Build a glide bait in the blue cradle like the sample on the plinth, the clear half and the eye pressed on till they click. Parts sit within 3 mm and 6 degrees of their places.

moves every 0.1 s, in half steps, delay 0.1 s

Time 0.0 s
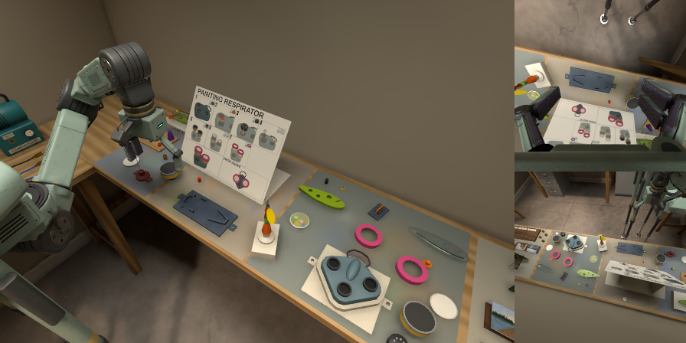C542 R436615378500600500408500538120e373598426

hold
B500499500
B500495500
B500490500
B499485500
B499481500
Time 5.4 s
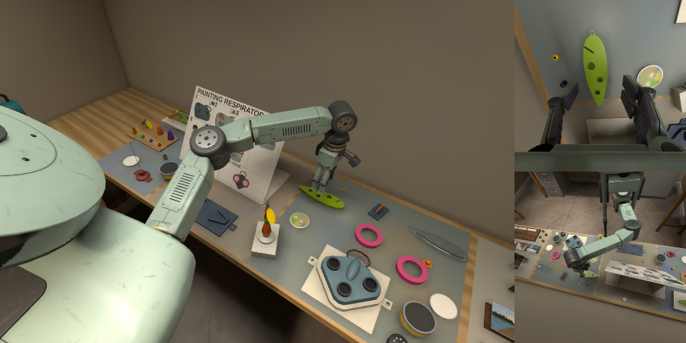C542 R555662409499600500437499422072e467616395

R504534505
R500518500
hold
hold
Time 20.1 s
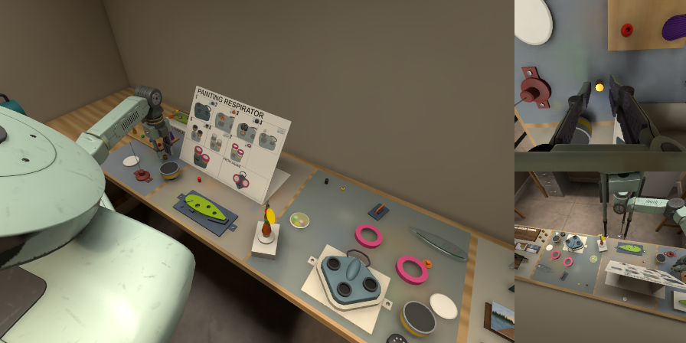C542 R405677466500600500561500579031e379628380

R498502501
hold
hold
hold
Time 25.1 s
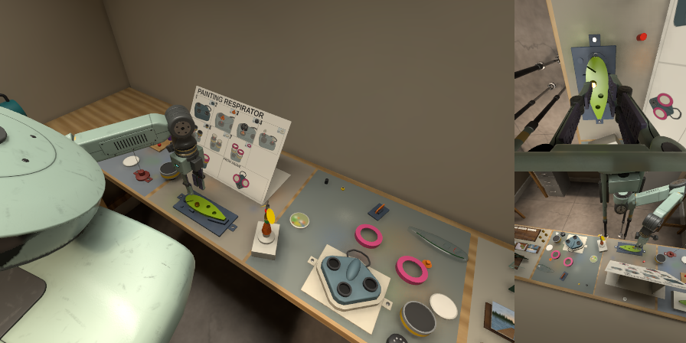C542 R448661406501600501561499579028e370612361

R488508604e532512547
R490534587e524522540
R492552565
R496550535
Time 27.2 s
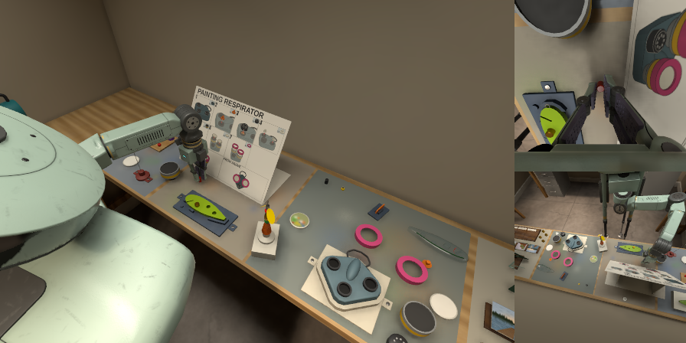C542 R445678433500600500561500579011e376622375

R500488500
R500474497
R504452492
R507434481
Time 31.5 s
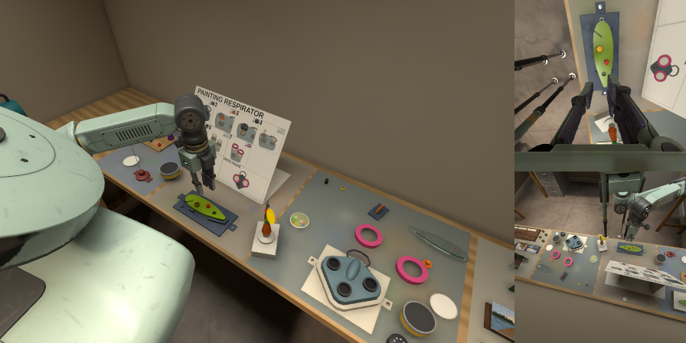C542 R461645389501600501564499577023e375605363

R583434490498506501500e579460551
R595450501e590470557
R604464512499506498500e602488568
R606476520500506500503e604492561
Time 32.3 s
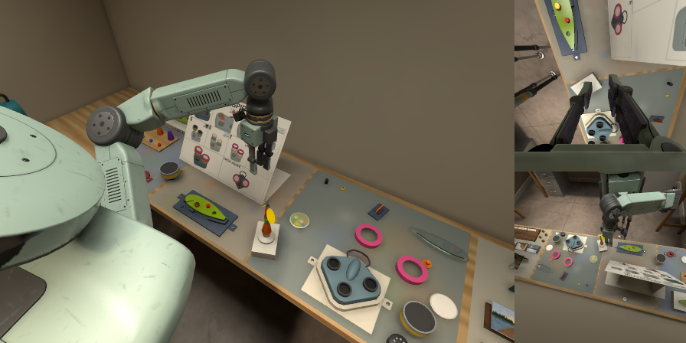C542 R503628393499600500569501572027e414596386

R603514539502506499500
R600520541502506499500
R599524542502506499500
R595532548502506499500
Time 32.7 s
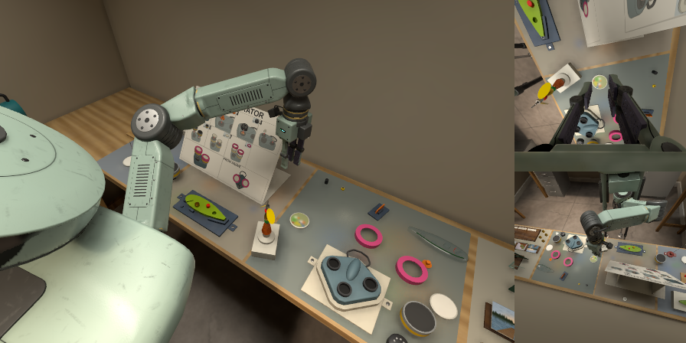C542 R525631401499600500573501569027e437598391

R594538549
R588546551500504497500
R584552552503506497500
R579560556503506497500
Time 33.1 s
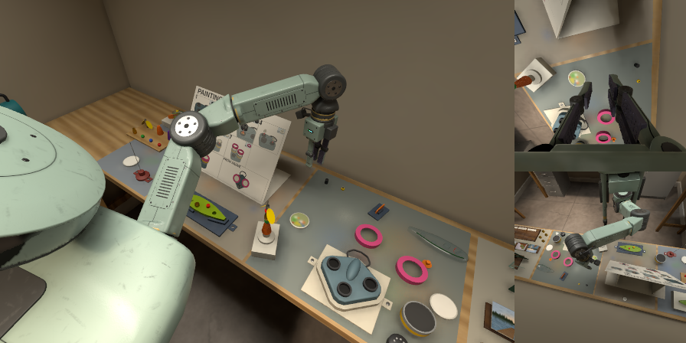C542 R545640411499600499575501566027e458603392

R572564554502506499500
R562574558502506499500
R553580557502506499500
R540582553
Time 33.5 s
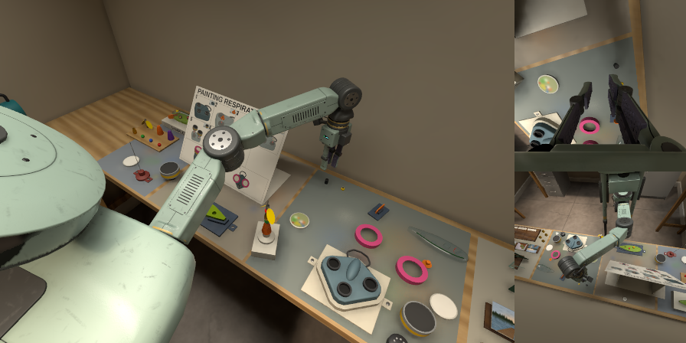C542 R559654423500600499578501562027e477613389

R528576542504504499500
R512560527
R503540510
R498520504
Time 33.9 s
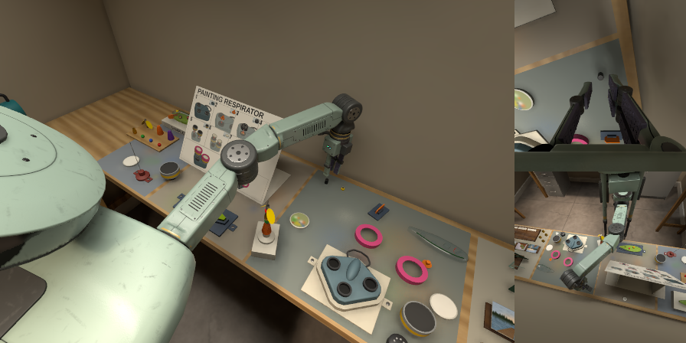C542 R565668430500600500580500560027e487622387

hold
R500502500
hold
hold
hold
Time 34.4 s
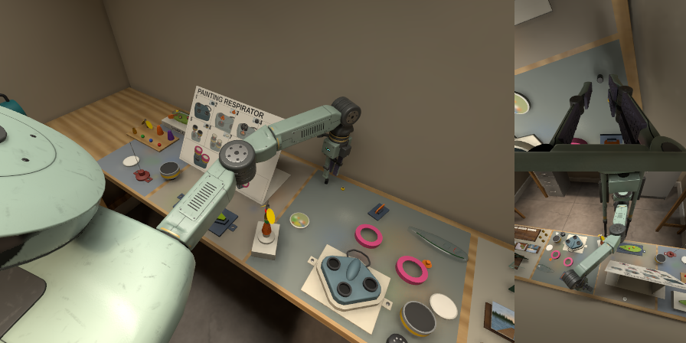C542 R565670430500600500580500561027e486623388

R497508503497500500500
R498518504
R498526504
R498530501
R498526501
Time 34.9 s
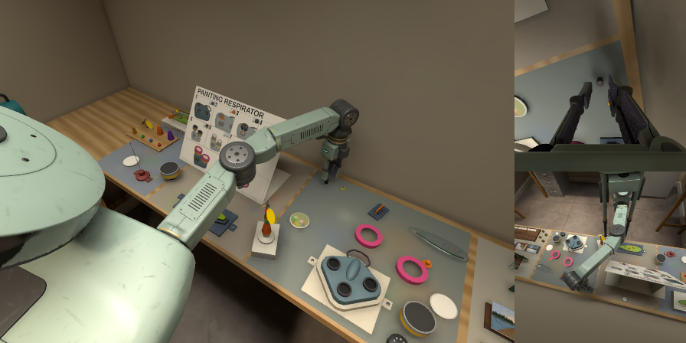C542 R564673431500600499580500560027e486625388

R500520500500500500479
R502512499
R500506500
hold
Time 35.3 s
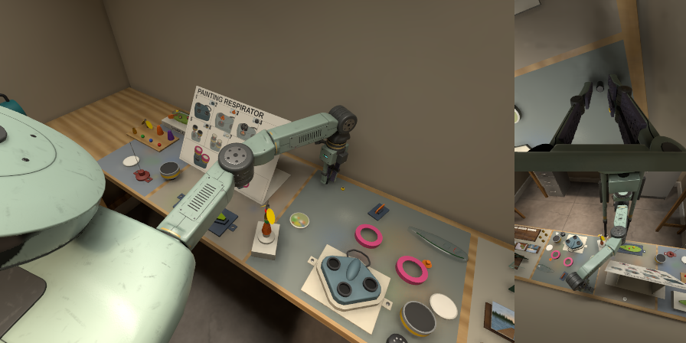C542 R564678431500600499580500561023e485627390

hold
hold
R500486500
R500470500
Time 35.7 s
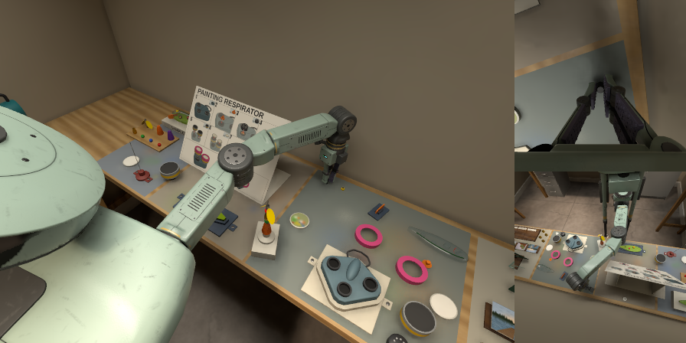C542 R564678431500600499580500561011e484627390

R502444499
R498424494
R484416474501504502500
R468416453500508500500
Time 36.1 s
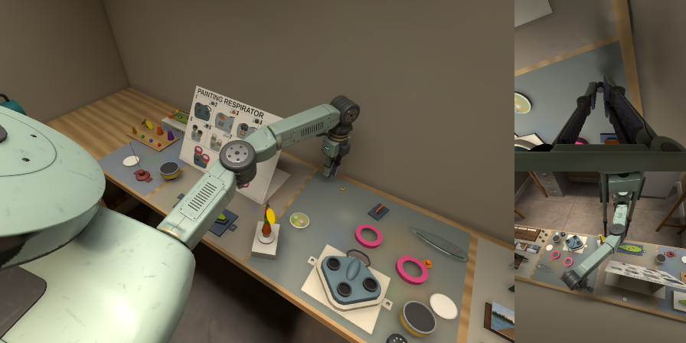C542 R564667430500600499580500561011e486622387

R452420443500510500500
R444428443498512501500
R436436439498512501500
R430444442497510500500
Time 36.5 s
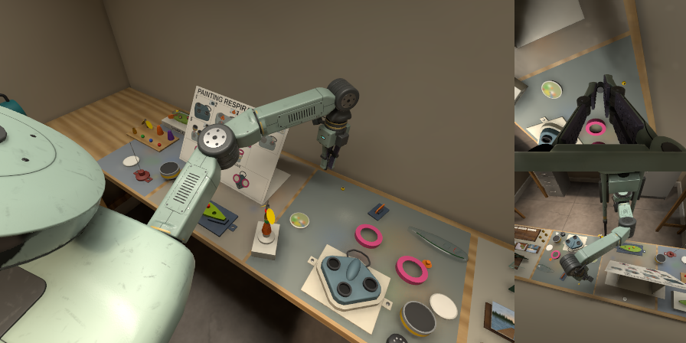C542 R555649419500600501584499554011e472611391

R424452444496510501500e418474512
R418458446497510503500e416480508
R414464447498510501500
R411468447498512501500
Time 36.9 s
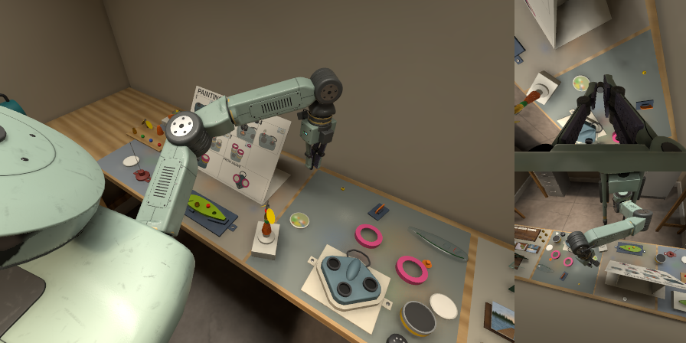C542 R541639408501600500587499548011e453604393

R408474450497512503500
R408482452496510501500
R403486453497510500500
R400492456498512501500
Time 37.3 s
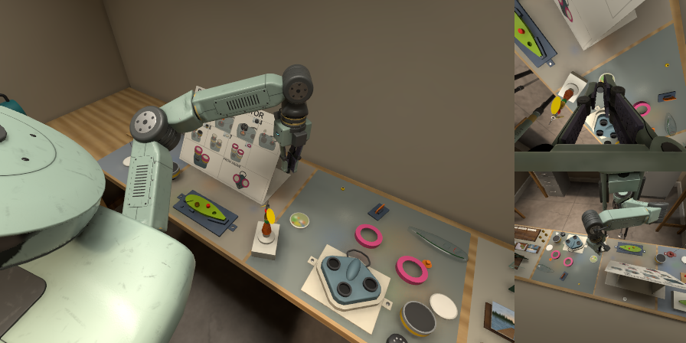C542 R519633396501600500592499540011e433600392

R399498457497512503500e410518490
R400506462497510503500e413528490
R399514467498510501500
R399522470498512501500
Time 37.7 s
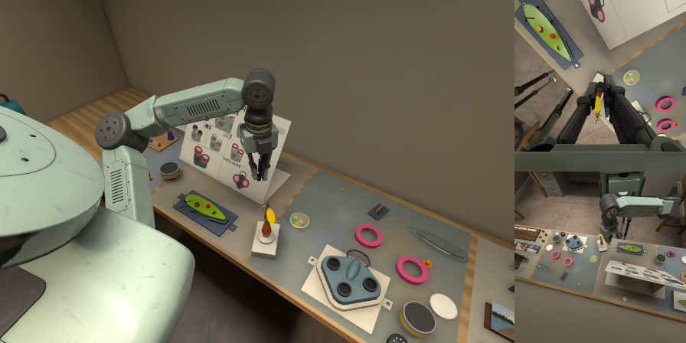C542 R497632387501600500595499532011e412603390

R398532476498512501500e404534466
R405544483498510501500e398526450
R414558494498510501500e402520439
R424572506498512501500e412518436
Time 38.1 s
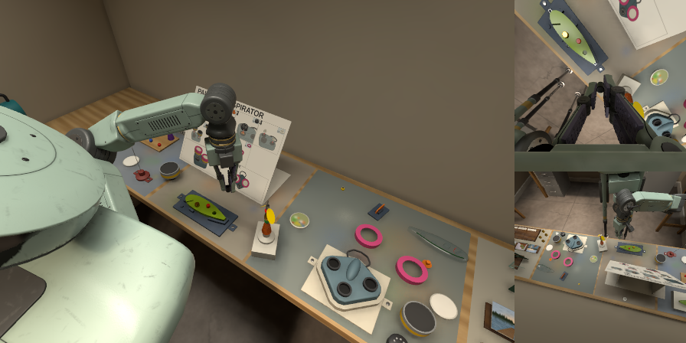C542 R476639382501600500597499524011e391610382

R446584522497512500500e436524452
R470588533497510500500
R488586536500508500500
R501576533503508500500
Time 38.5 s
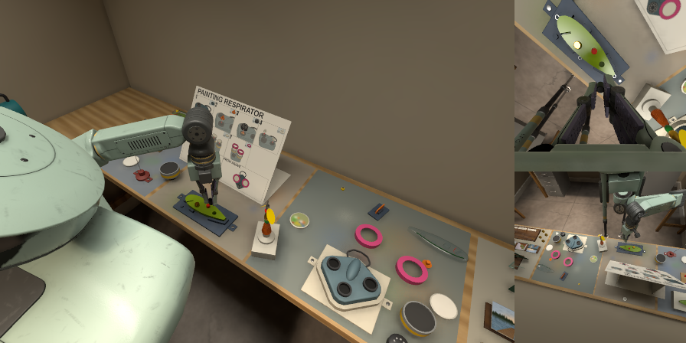C542 R463657386500600498599500516011e377617373

R504558520
R502536506
R500516500
hold
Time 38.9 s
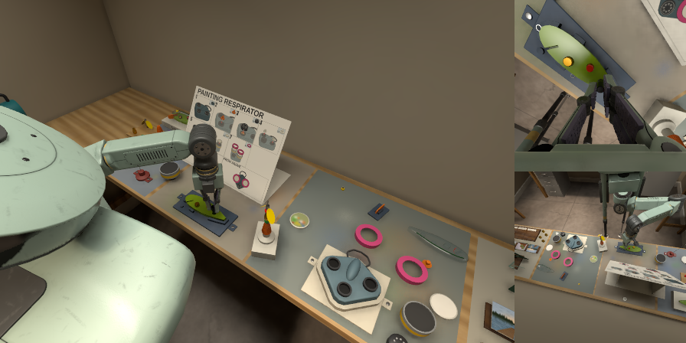C542 R464670390500600499599500513011e376623375

hold
R501504502
R501508502
R501512502
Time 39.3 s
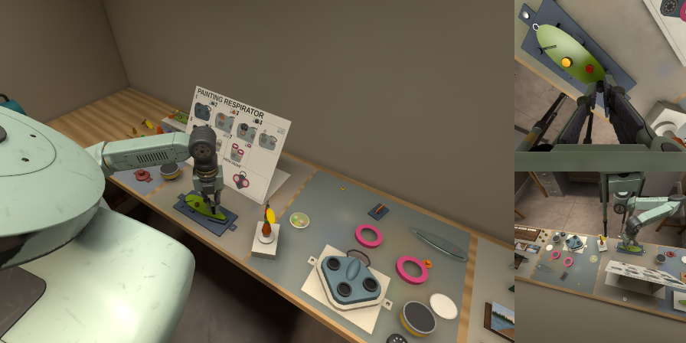C542 R464671391500600500599500513011e376624375

R500514500
R502514499
R500514500
R500510500
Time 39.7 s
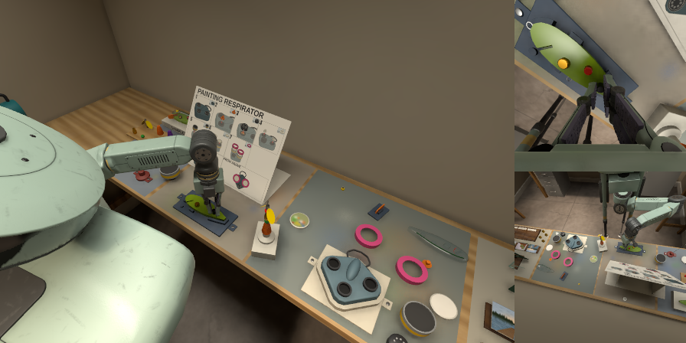C542 R464674391500600499599500513011e376625375

hold
hold
hold
R500500500500500500510
R500500500500500500509
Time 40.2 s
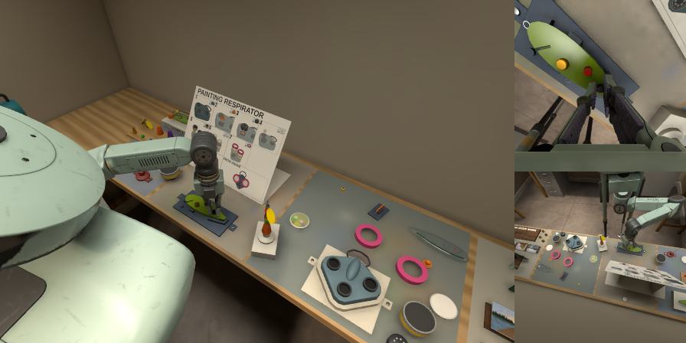C542 R464675391500600499599500513011e376626375

hold
hold
hold
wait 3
R500488500
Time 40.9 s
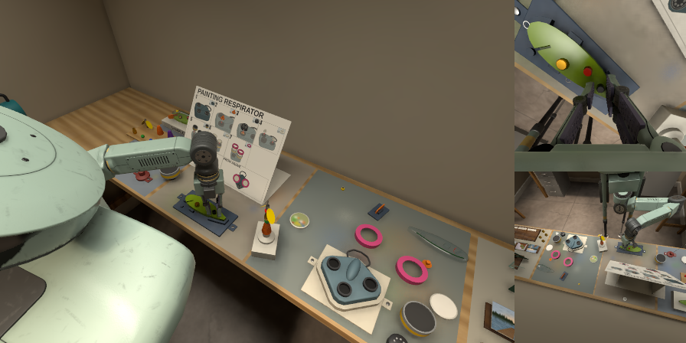C542 R464675391500600499599500513020e376626375

R500474500
R499454493500506500500
R502436490500514500500
R518424503500520500500e527474516
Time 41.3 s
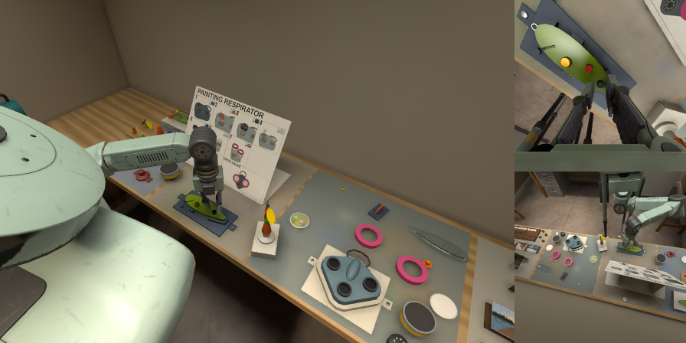C542 R464671390500600499599500512020e376623375

R536426522500524500503
R553438541500526500503
R563454556500526500500
R570466567500526500500
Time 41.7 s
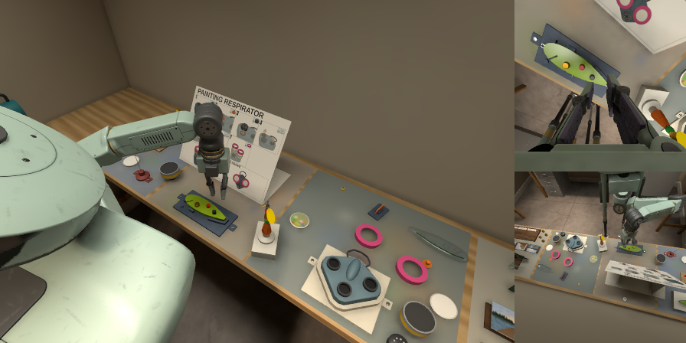C542 R471654394500600500600500494023e384617380

R567480567500524500500
R560488562502524499500
R553492557503522500500
R538498542503514500500
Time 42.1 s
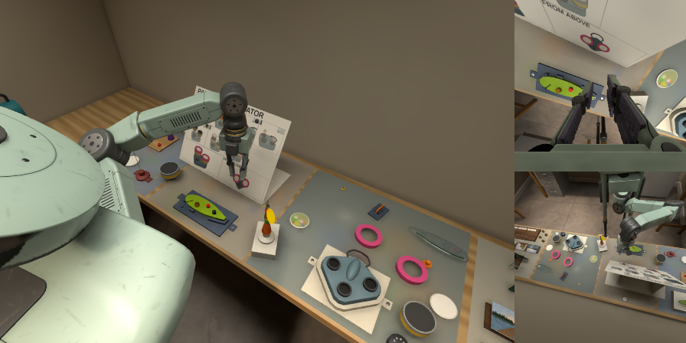C542 R485648408500600499597499475023e401614390

R523500525502508499500
R510500512502504499500
hold
hold
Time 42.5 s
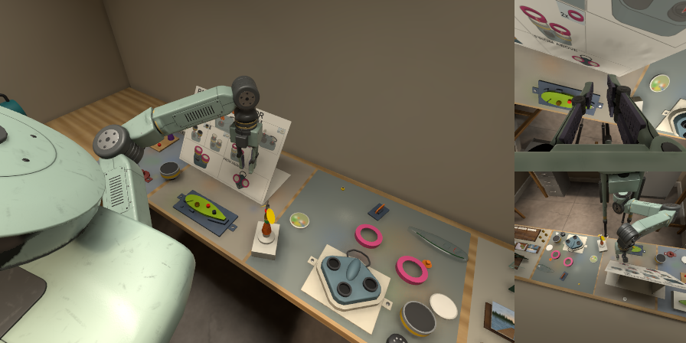C542 R491647414500600499595500468023e408614393

hold
B500499500
B499496500
B497492500
R502500499 B496487500
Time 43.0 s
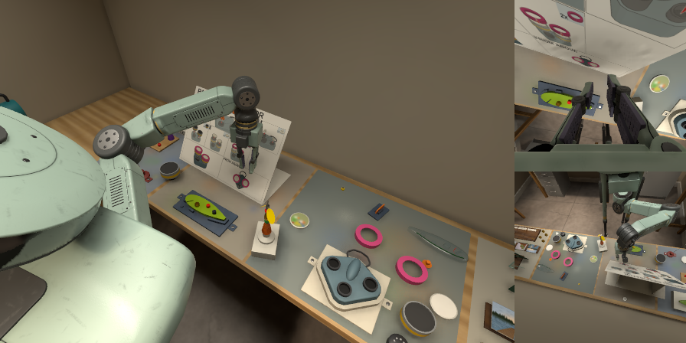C542 R491647414500600500595500468023e408614392

B494482500
B493478500
B492475500
B491471500
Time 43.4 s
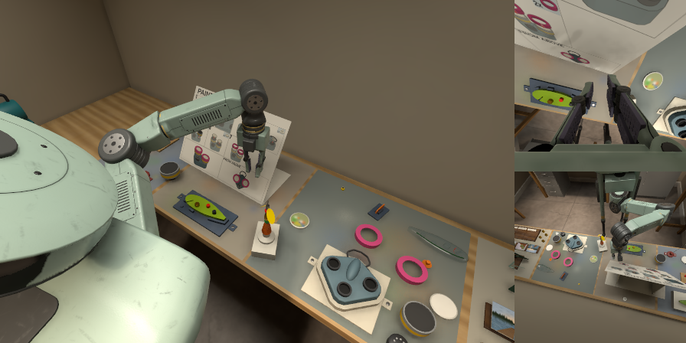C542 R497647409500600500595499468023e414614387

B490468500
B489466500
B488463500
B488461500
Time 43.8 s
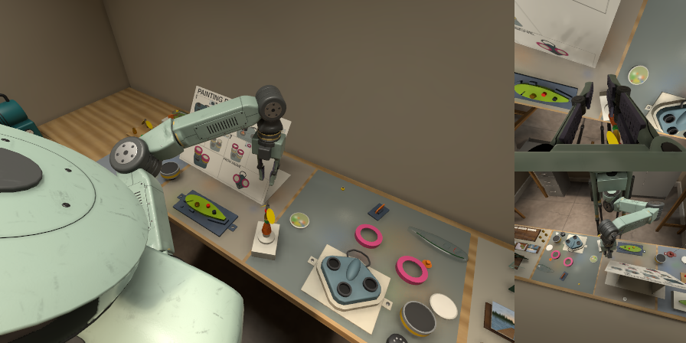C542 R508647400500600500595500468023e425614378

B487459500
B487458500
B486456500
B486456500
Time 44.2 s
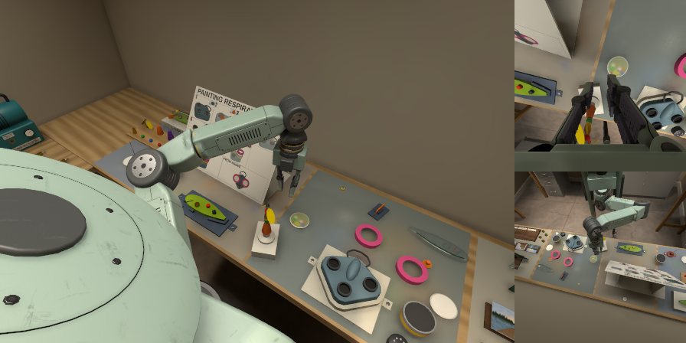C542 R522647388500600500595500468023e439614366

B486456500
B487458500
B487459500
B487460500
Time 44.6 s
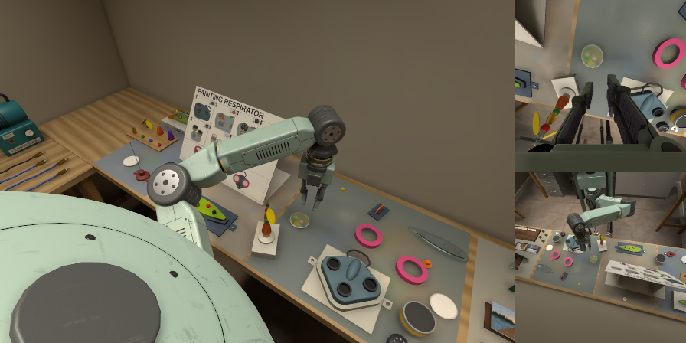C542 R536647376500600500595500468023e455614353

B488462500
B489465500
B490467500
B491470500
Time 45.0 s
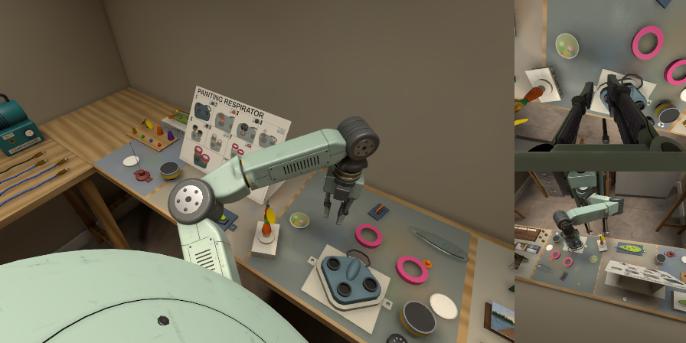C542 R552647363500600500595500468023e468614342

B491473500
B493478500
B494482500
B495485500
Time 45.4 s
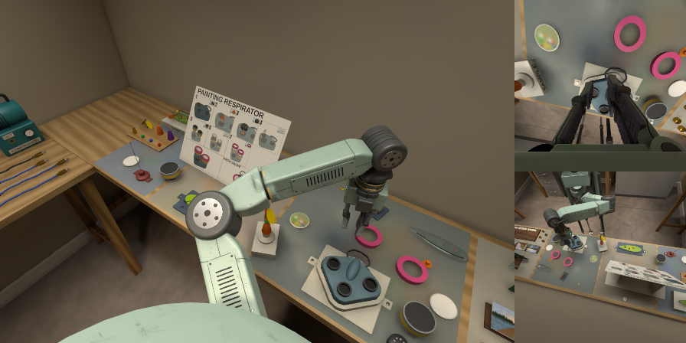C542 R561647355500600500595500468023e478614334

B497490500
B498495500
hold
hold
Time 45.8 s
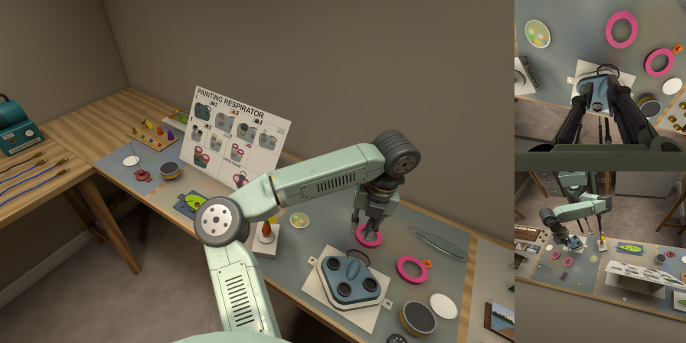C542 R565647352500600500595500468023e482614331

hold
hold
R506500508500502500500
R518500519500506500500
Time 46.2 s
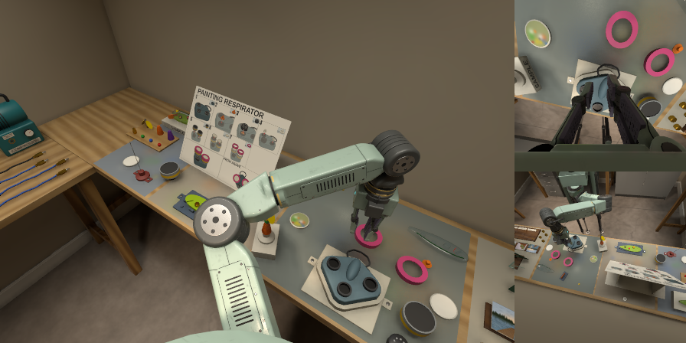C542 R565647352500600500595500468023e481614331

R534500534500514500500
R547502549500518500500
R560506562500522500500
R566510570502524499500
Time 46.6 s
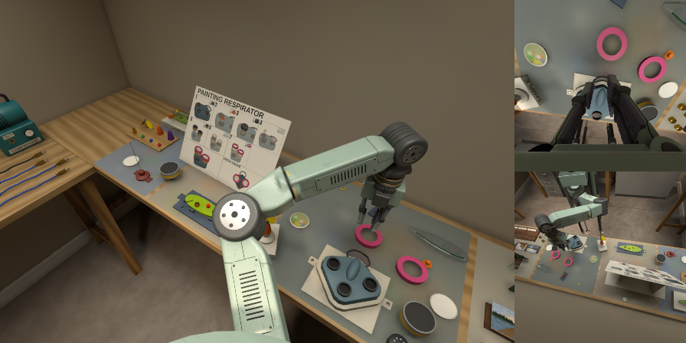C542 R572647359500600499591500459023e490615334

R568514571503526500500
R568518574503526500500
R565522574502526499500
R563528575503528497500
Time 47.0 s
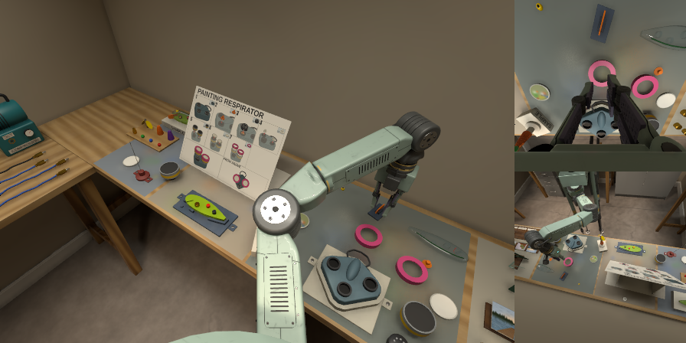C542 R588651377500600499581500441023e509616337

R559538573504526499500
R552546571503526500500
R539554559503522500500
R525556542503516497500
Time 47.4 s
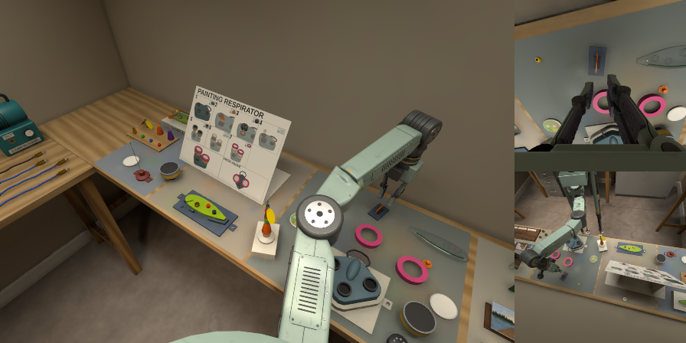C542 R600660392499600499568499426023e531621337

R511546522503510497500
R504530507
R501516502
hold
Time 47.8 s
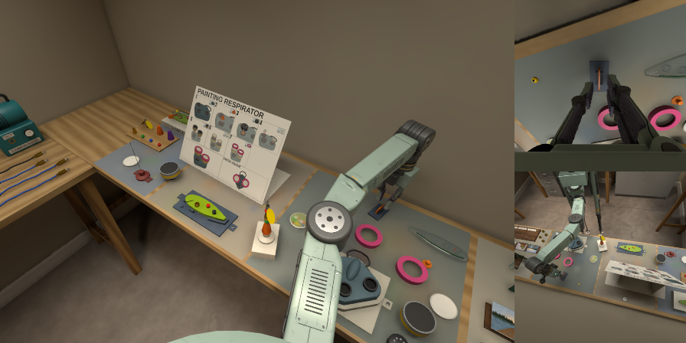C542 R602668395500600500563500422023e536626337

hold
hold
R498506501
R498516501
R500526503
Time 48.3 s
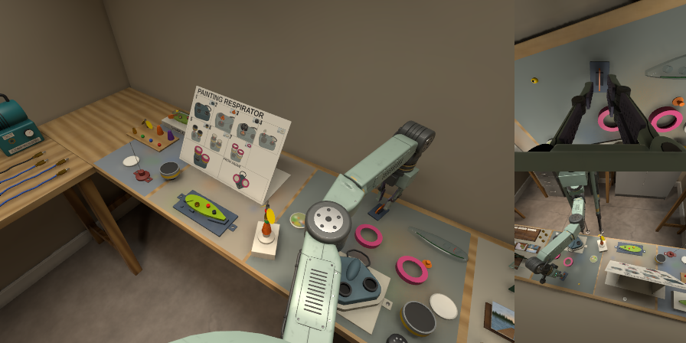C542 R602669396500600500563500422023e536626337

R500528503
R500526500
R500520500500502500477
R500512500
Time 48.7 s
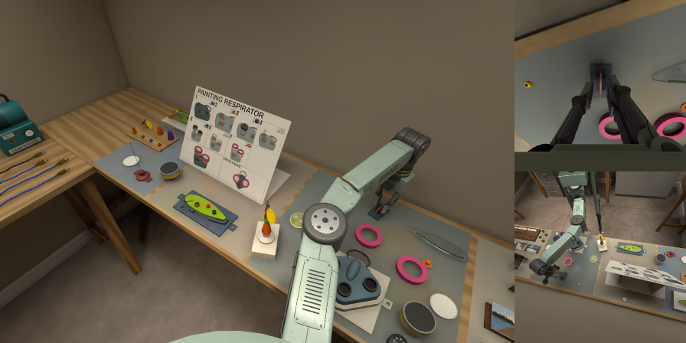C542 R602675396500600500563500422023e534629338

hold
hold
hold
hold
